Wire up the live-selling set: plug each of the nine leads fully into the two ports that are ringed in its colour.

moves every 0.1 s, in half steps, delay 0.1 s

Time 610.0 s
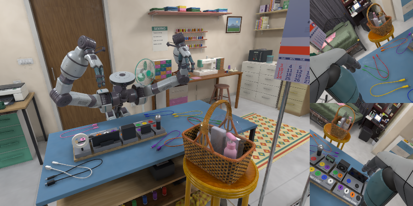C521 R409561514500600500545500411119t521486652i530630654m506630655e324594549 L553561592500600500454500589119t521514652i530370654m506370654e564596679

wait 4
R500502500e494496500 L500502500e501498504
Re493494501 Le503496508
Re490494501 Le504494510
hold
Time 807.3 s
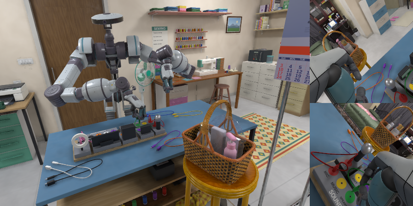C521 R464625506494599490577498436000t524549634i528569635m509555582e332584525 L512580505501600500481500598009t524463633i526421636m508446592e563571621

R487500510
R494500506
hold
hold
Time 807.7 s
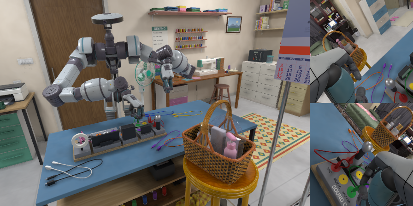C521 R462625507494599490577498436000t524549634i528569635m509555582e329584525 L512580505501600500481500598009t524463633i526421636m508446592e563571621

hold
R500502497
R500504497
R500508497
R500508500
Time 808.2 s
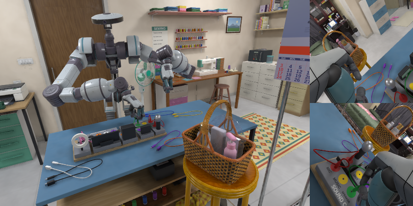C521 R462626507494599490577498436000t524549634i528569635m509555582e329584525 L512580505501600500481500598009t524463633i526421636m508446592e563571621

hold
hold
hold
R500508500
R500514500
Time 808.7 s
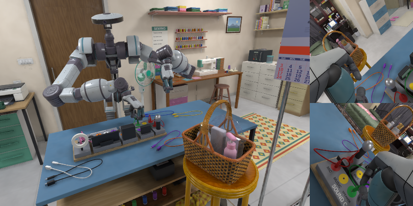C521 R462626507494599490577498436000t524549633i528569635m509555582e329584525 L512580505501600500481500598009t524463633i526421636m508446592e563571621

R500518500
R500520500t501505498i500496498
R500522500i500495498m500501498
R499524499t502506498
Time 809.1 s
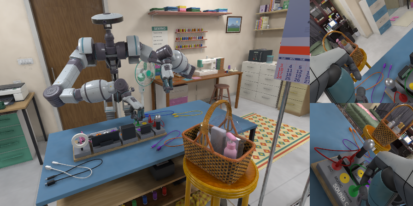C521 R462628507495599490577498436000t523548633i528569635m509555582e329586526 L512580505501600500481500598009t524463633i526421636m508446592e563571621

R497528500t502507498i501494499m500501497
R497530497i501493498
R499524499t502508497
hold
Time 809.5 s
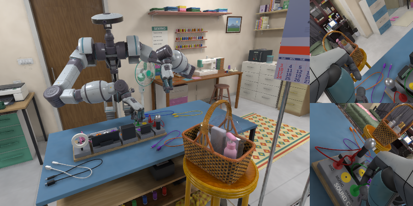C521 R462629507495599490577497436000t523548633i527569634m509556579e329587527 L511580506501600500481500598009t524463633i526421636m508446592e563571621

R499518499
R499512499
R499506499
R499502499
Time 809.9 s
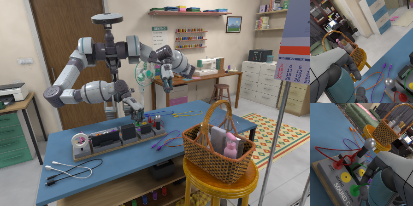C521 R462629507495599490577497436000t523548633i527569634m509556579e329587527 L511580505501600500481500598009t524463633i526421636m508446592e563571621

R499500499
hold
hold
hold
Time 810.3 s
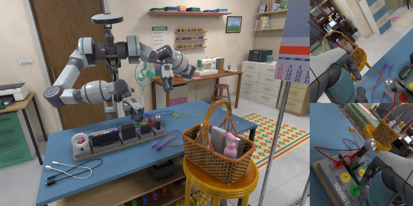C521 R462629507494599490577498436000t523548633i527569635m509556579e329587527 L512580505501600500481500598009t524463633i526421636m508446592e563571621

hold
R499500499
R499496499
hold
Rt502505497i501496498
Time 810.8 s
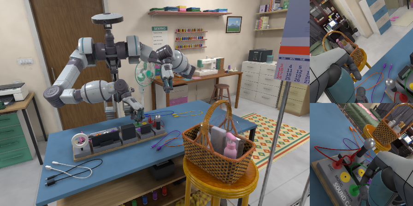C521 R462629507494599490577498436000t523549634i527569635m509556579e329586527 L512580505501600500481500598009t524463633i526421636m508446592e563571621

Rt501504498i500497499
Rm500499502
hold
Rm500499503
Rt501504498
Rt501500499i500501499m500500504
Rt501494499i499506499m500500507
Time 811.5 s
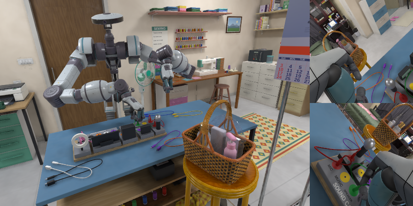C521 R462629507494599490577498436000t523548634i527568636m509555582e329586527 L512580505501600500481500598009t524463633i526421636m508446592e563571621

Rt501489501i499510500m500497507
Rt501490500m500498506
Rt500494500m500500504
Rm500502503
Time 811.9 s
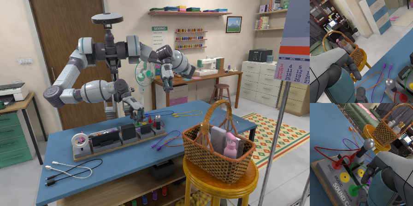C521 R462628507494599490577498436005t524539634i526577635m509552590e329586526 L512580505501600500481500598009t524463633i526421636m508446592e563571621

hold
hold
hold
R500498500 L499500499
R500482500e500486492 L492500491500500503500
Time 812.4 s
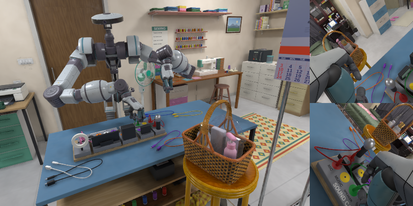C521 R462629507494599490577498436009t524537633i526579636m509554593e329586527 L512580505501600500481500598009t524463633i526421636m508446592e563571621

R499460499e500476486 L482500482501498504500
R492432489e494464480 L468500465503498508500
R480418475e486456477 L455500452503496511500
R459416448503502500500e468446479 L444500440501496513500
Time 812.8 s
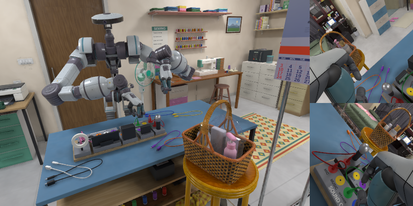C521 R461619506494599490577498436009t524537633i526579636m509554593e329582524 L507580501496600501480498598009t524463633i526421636m508446592e560573615

R441424424504506501500 L436498436500494514500
R425438408506508503500 L435498435501494516500
R421450401507508501500 L435498435501494516500
R418466398506508500500 L435500435501494516500
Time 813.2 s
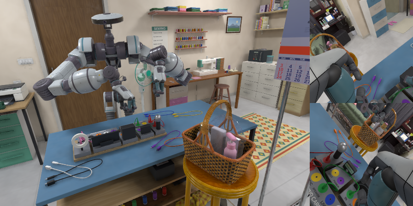C521 R449604490493599493574500433009t524537633i526579636m509554593e321572521 L494579488486599502477495597009t524463633i526421636m508446592e551579599

R418476395506510500500e446466506 L435500435501494516500
R417488397504510501500e450468507 L438498435500494514500
R417494394504508501500 L438498435500494514500
R415500395504508501500 L436498436499494516500
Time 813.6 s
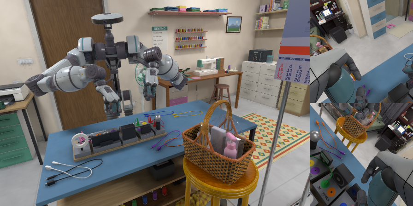C521 R432600469492600497570503429009t524537633i526579636m509554593e310565522 L481579474475597502473491596009t524463633i526421636m508446592e540583585

R415500392506508500500 L435500435500494517500
R417500394504508501500 L435500435499494516500
R417500394504510501500e483480500 L436500436499494516500
R415500395504510501500e489478497 L436500436499494516500
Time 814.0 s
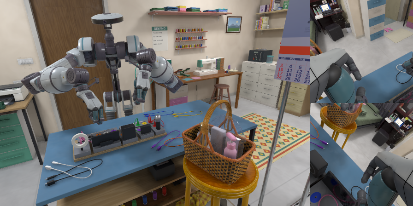C521 R415600448491600502566507425009t524537633i526579636m509554593e304561523 L467579461464593501471487595009t524463633i526421636m508446592e528585573

R417500394503508500500e497480494 L438498435499494516500
R417502394503508500500 L436498436499494516500
R417506394504510501500 L436500436499494516500
R420518397504510501500 L436500436499494516500
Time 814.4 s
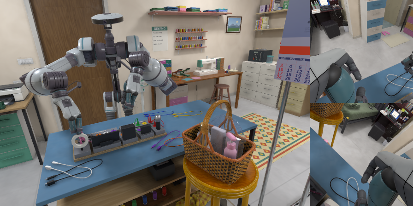C521 R398600427491599506561510421009t524537633i526579636m509554593e303557522 L454578448454589500469484594009t524463633i526421636m508446592e516585563

R424538401503508500500 L438500435499494516500
R431568414503508500500 L436500436497492517500e445492465
R439590425503508500500 L435500435496492516500e445492465
R451608436503510500500 L436500436496494516500
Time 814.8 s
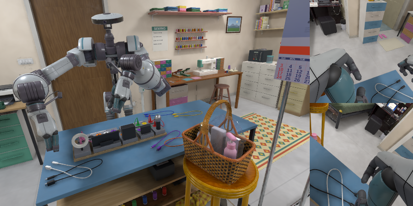C521 R381612406492599512556514418009t524537633i526579636m509554593e313558518 L439578432443582497466480592009t524463633i526421636m508446592e501583552

R461618446503508503500 L438502438499494516500
R472610460500506503500e558524490 L445498442497494514500
R483594475e548520494 L452498452497494511500
R492570489 L468500467497496508500
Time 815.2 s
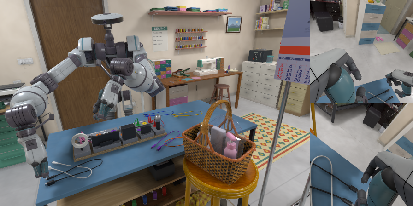C521 R374631398492599514552516416009t524537633i526579636m509554593e322562516 L429578421436577495466478591009t524463633i526421636m508446592e492582547

R501546499 L480498480497496506500
R501522501 L493500493
L499500499
R503502500500500500500
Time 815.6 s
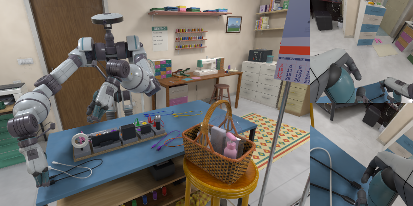C521 R374639397492599513552516416009t524537633i526579636m509554593e327565517 L425578418434575493465478591009t524463633i526421636m508446592e487580545

hold
hold
hold
R501500499
R503504497
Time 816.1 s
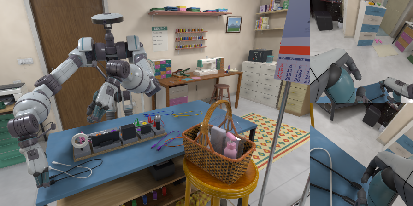C521 R374640397492599514552516416009t524537633i526579636m509554593e328565517 L425578418434575492465478591009t524463633i526421636m508446592e487581545

R504508496
R506512494
R504510493
R504510496
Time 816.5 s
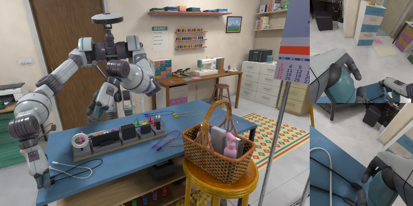C521 R375641396492599514552516416009t524537633i526579636m509554593e330565516 L425578418434575492464478591009t524463633i526421636m508446592e487581545

R503510497
R501514499
R501512499
R500512500
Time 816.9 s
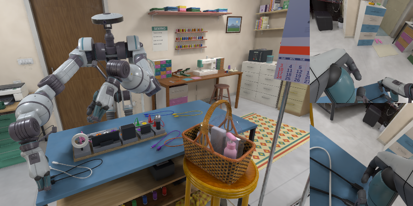C521 R375643396492599514552516416009t524537633i526579636m509554593e333565516 L425578418434575492464478591009t524463633i526421636m508446592e487581545

R500512500
R500514500
R500512500
R500500500
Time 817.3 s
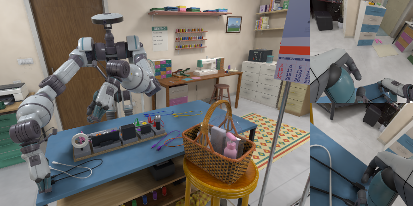C521 R375645395492599513552516416008t524537633i526578635m509554593e335566516 L425578418434575492464478591009t524463633i526421636m508446592e487581545

hold
Ri499501501
R500500500
hold
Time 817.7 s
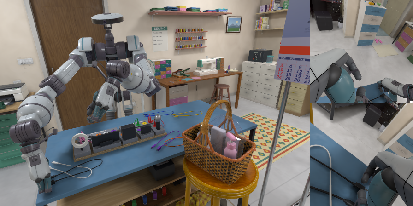C521 R376645395492599513552516416009t524537633i526578635m509554593e335566516 L425578418434575492465478591009t524463633i526421636m508446592e487581545

Ri500501500
Rt500503500i500498500
Rt500505500i501495500
hold
Rt500504500i501495500
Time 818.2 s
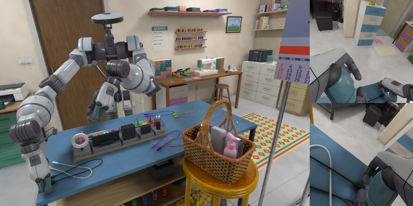C521 R375645396492599513552516416004t524540633i527576635m509554593e335566516 L425578418434575492465478591009t524463633i526421636m508446592e487581545

Ri500495500
Rt500503500i500495500
Rt500499500i500499500
Rt500501498i500499498m500500499
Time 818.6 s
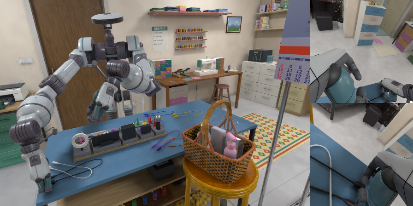C521 R375645396492599514552516416000t524543634i527571636m509554593e335566516 L425578418434575492465478591009t524463633i526421636m508446592e487581545

R500502500t501502498i501498498m500499496
R500504500
Rt501503499i501497499m500500496
R500502500t500503499i500497499m500500496
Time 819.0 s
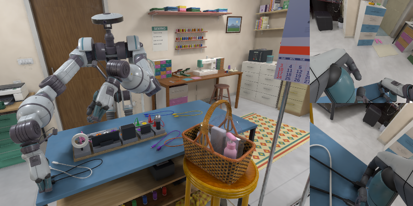C521 R376646396492599514552516416000t524543633i528571635m509553589e335566516 L425578418434575492465478591009t524463633i526421636m508446592e487581545

R499504501m500500496
Rm500500496
Rm500500496
hold
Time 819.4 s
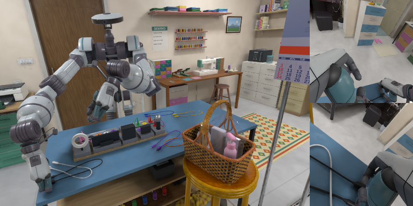C521 R376646396492599513552516416000t524543633i527570635m509554583e335566516 L425578418434575492464478591009t524463633i526421636m508446592e487581545

Rm500501498
hold
hold
R500502500
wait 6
R499486501t501504499i501497499m500501499 L497502500503496500500
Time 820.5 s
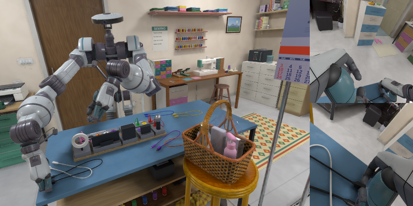C521 R376646396492599513552516416000t524543633i527570635m509555581e335566516 L425578418434575492465478591009t524463633i526421636m508446592e487581545

R501466501t501506498i501495498 L494504500507492499500
R514436509501502496500m500501498 L490506499513486499500
R530418518507504490500i501494498 L487506499518482499500
R542412528518512476500 L483512500523478500500
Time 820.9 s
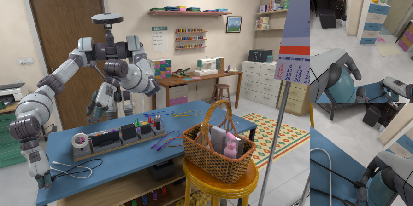C521 R377640396493599514552516416000t524544633i527570635m509556580e330565516 L424578418435575492460474588009t524463633i526421636m508446592e485580544

R551412531528518460500m500500499 L482512499524476501500
R554414534535524451500 L483514497525476503500
R555418535535524448500e482500504 L482514496524476504500
R554418537533524445500 L477518497523478506500
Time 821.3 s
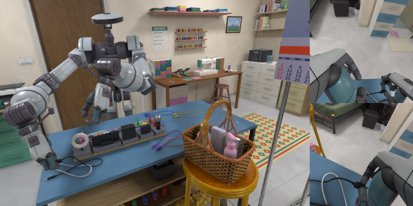C521 R387622403517594529546518413000t524544633i528570635m509556579e326563516 L421581418434575494447460575009t524463633i526421636m508446592e479576540

R552420538530524445500 L473522499518480504500
R548428534528522449500 L472526497511488503500
R542440531524518456500 L469528497
R531458523516514468500 L476526496
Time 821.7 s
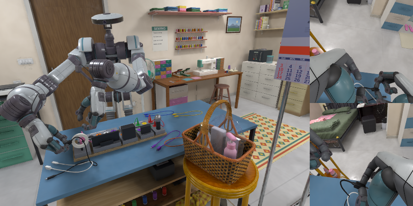C521 R399605411553574540538521410000t524544633i528570635m509556579e320567519 L415585417432573495440449561009t524463633i526421636m508446592e472574538

R520474514510510479500 L483518497
R511488506504504487500
L497502500
R501502501501500499500
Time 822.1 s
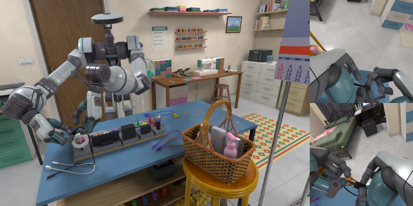C521 R405598414567561541535522409000t524544633i528570635m509556579e317572522 L412589416432573495440448561009t524463633i526421636m508446592e469575538

hold
R500500500501500499500
hold
hold
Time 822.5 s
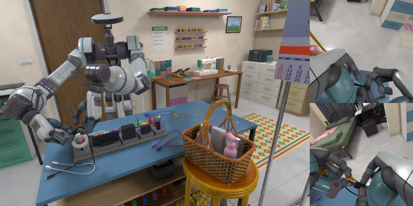C521 R405598414568561541536522409000t524544633i528570635m509556579e317572522 L412589416432573495440449561009t524463633i526421636m508446592e469575538

L499502501499494496500
L497502503497490492500
L493504504500486489500
L493506504500484489500
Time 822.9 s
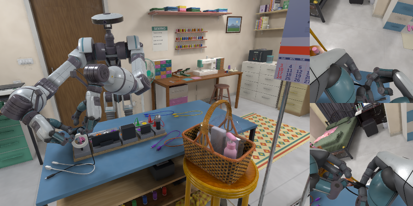C521 R405598414568560541536522409000t524544633i528570635m509556579e317572522 L412589416434575492436451559009t524463633i526421636m508446592e469575538

L489508503500488489500
L490512501500492492500
L490510499
L493510499
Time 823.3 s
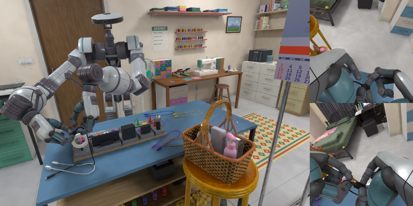C521 R405598414568560541536522409000t524544633i528570635m509556579e317572522 L410591417441580486428456553009t524463633i526421636m508446592e466575538

L496506499
L497502500
Lm500500501
hold
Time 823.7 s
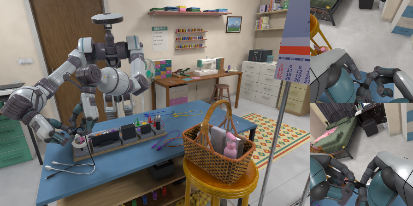C521 R405598414568560541536522409000t524544633i528570635m509556579e317572522 L409592416441580486428456553009t524463633i526421636m508446592e466576538

hold
hold
Lt500497500i500504500
Lt500495500i501505500
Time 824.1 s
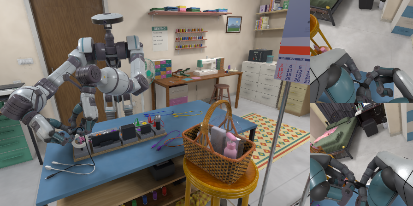C521 R405598414568560541536522409000t524544633i528570635m509556579e317572522 L409592416441580486428456553009t524463633i526421636m508446593e466576538

Li501505500
Lt500497500i501506500
Lt500497500i500505500
Li500505500
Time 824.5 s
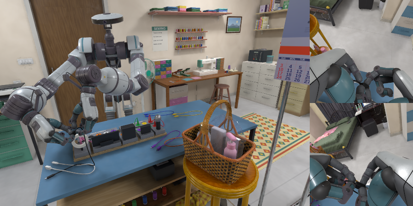C521 R405598414568560541536522409000t524544633i528570635m509556579e317572522 L409592417441580486428456553001t524458633i527428636m509446593e466576538

Lt500496500i500506500
Lt500496500i500501500
Lt500496500i500500499
Lt500495500
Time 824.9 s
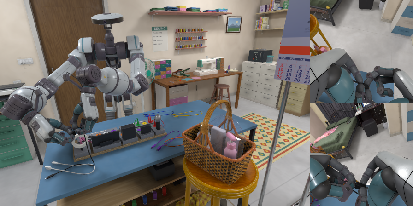C521 R405598414568560541536522409000t524544633i528570636m509556579e317572522 L409592416441580486428456553000t524454634i527431636m509446593e466576538

hold
Lt500500499i500503499m500500499
R500500500 Lt501498498i501506498m500500497
Lm500501496
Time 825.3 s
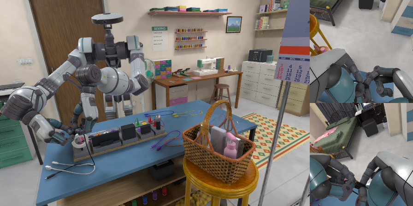C521 R405598414568560541536522409000t524544633i528570636m509556579e317572522 L409592417441580486428456553000t524453633i527431636m509446592e466576538

Lt501496498m500500496
Rt502505498i501494496 Li501505497m500500496
Lt500495498i501506497m500500496
Lt500494497m500500496
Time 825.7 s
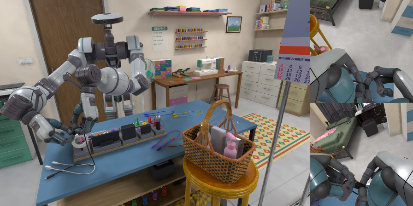C521 R405598414568560541536522409000t524544633i528570635m509556579e317572522 L409592416441580486428456553000t524453633i527432636m509446588e466576538

Lm500500496
Lt501494497i502507496m500500496
Li501507496m500500496
Lm500500497
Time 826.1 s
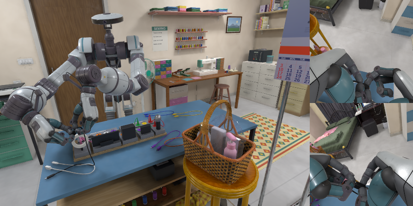C521 R405598414568560541536522409000t524543633i528570635m509556579e317572522 L409592416441580486428456553000t524452633i528432636m509446582e466576538

Lm500499497
hold
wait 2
Rt501503499i500497498
Rt500501500i500499500
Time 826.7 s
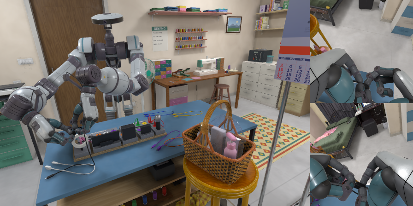C521 R405598414568560541536522409000t524543633i528570635m509556579e317572522 L409592416441580486428456553000t524452633i527432636m509445579e466576538

Rt500499500i500501500
hold
Rt500499500i500501500
Rt500499500i500501500
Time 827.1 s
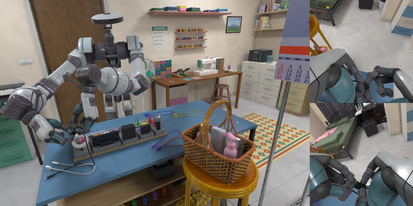C521 R405598414568560541536522409001t524542633i527571635m509556579e317572522 L409592417441580486428456553000t524452633i527432636m509445579e466576538

Rt501496500i500504500
Rt501493500i499507500m500499506
Rt500495500m500498509
Rt500498500i499504500m500498509
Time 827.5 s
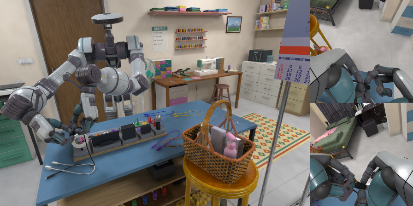C521 R405598414568560541536522409008t525537633i527576635m509555582e317572522 L409592417441580486428456553000t524452633i527432636m509445579e466576538

Rt500501500m500500507
Rm500500505
R494500497m500501504 L499494499e508490497
R480498491 L490480499e513474490
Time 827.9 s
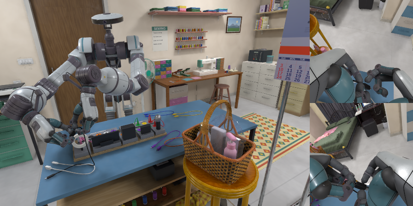C521 R405598414568560541536522409009t524537633i526579635m509554591e317572522 L409592417441580487428456553000t524452633i527432636m509445579e466576538

R459494490499500501500 L480458497e509458483
R436486501497500506500 L466436494e504436476
R418478520490502516500 L456414493e500414469
R414468544482504532500 L446396491e500388463
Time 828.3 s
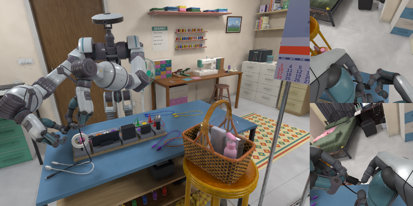C521 R393596414565565539534521408009t524537633i526579635m509555593e310570524 L403581415441580486428456553000t524452633i527432636m509445579e467563533

R418464562473504547500 L443388494e492378466
R425466572470504555500 L446386494e489366472
R428464569469504557500 L452382494e487356479
R431468569469504557500 L462380493e487350484
